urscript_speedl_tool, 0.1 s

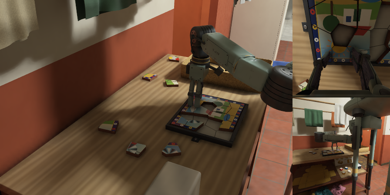R 196 522 982, 0 100 0, -43 0 -90, 61. Base. Camera 560, 0 47 88, 100 0 0

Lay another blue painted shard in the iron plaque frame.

speedl(in_tool([-0.013, -0.005, -0.031, 0.00, 0.00, 0.00]), a=5)
rq_move(69)
set_base([0.000, 0.000, 0.00])
